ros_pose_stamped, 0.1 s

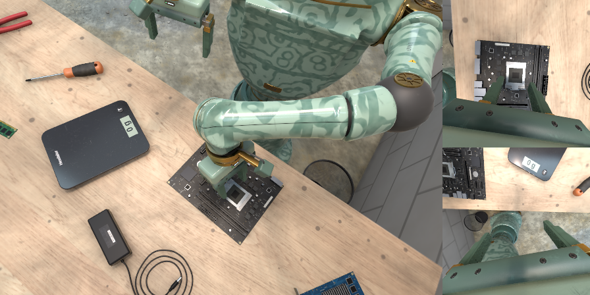R 347 -222 207, 0 0 -100, 0 -100 0, 110. L 547 -13 51, 14 27 -95, 89 -46 0, 51. Camera 733 -18 642, -40 -8 -91, -35 93 8
right_pose: {position: {x: 0.3466, y: -0.2223, z: 0.2070}, orientation: {x: -1.000, y: 0.000, z: 0.001, w: 0.000}}
right_gripper: {position: 0.1100}
left_pose: {position: {x: 0.5467, y: -0.0129, z: 0.0510}, orientation: {x: -0.844, y: -0.513, z: -0.134, w: 0.081}}
left_gripper: {position: 0.0512}

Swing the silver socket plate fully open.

right_pose: {position: {x: 0.3464, y: -0.2224, z: 0.2069}, orientation: {x: -1.000, y: 0.000, z: 0.001, w: 0.000}}
left_pose: {position: {x: 0.5464, y: -0.0139, z: 0.0414}, orientation: {x: -0.801, y: -0.578, z: -0.127, w: 0.091}}
